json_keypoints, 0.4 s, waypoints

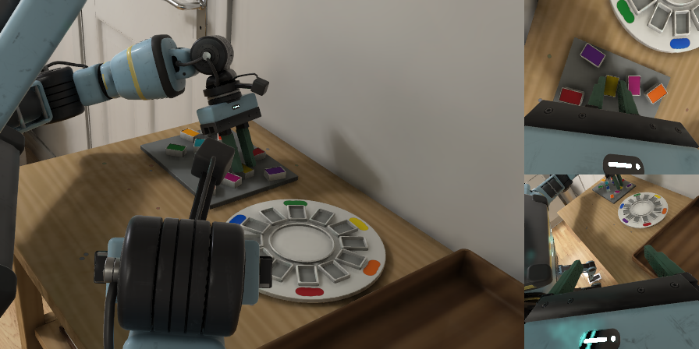R 388 -204 1088, 14 79 -60, 98 -19 -2, 110. L 599 379 854, 23 -39 -89, -87 -50 0, 23. Base. Camera 304 -690 1474, 26 83 -50, 96 -26 6
{"right": {"points": [371.0, -298.9, 1159.5, 324.6, -191.8, 1088.8, 452.1, -216.9, 1086.6]}, "left": {"points": [571.8, 425.8, 961.2, 580.3, 368.1, 854.2, 617.5, 389.5, 854.2]}, "base": [0.0, 0.0, 0.000]}

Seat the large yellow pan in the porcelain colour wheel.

{"right": {"points": [371.1, -298.9, 1159.4, 324.6, -191.8, 1088.7, 452.2, -216.9, 1086.5]}, "left": {"points": [570.9, 424.4, 975.2, 582.6, 368.2, 868.1, 615.4, 387.4, 868.3]}, "base": [0.0, 0.1, 0.000]}
